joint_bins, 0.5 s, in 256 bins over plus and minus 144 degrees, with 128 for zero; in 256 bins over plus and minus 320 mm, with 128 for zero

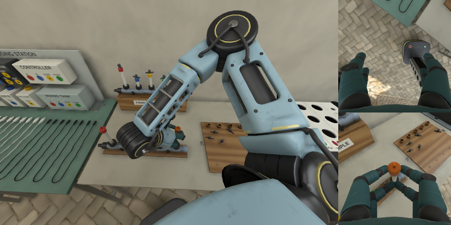R joints 121 18 -121 131 -82 102 84, 333 -186 987, 22 -68 -70, -95 -31 1, 19, tips 19 -18 130, 19 17 131, -19 7 127, -19 -6 127. L joints 126 95 -102 127 -78 111 -56, 328 377 1068, 0 0 -100, 0 -100 0, 112, tips 19 66 131, 19 -66 131, -19 -66 131, -19 66 131. Torso joints 689. Base. Head -29 47. Camera 122 -37 1389, 59 -34 -73, -49 -87 0

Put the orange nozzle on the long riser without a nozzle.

127 127 127 128 127 127 129 8 128 128 128 128 128 128 128 128 128 128 128 128 128 128 128 128 128 128 128 255 128 128 128 128 128 128 128 128 128 128 128 128 128 128 128 128 128 128
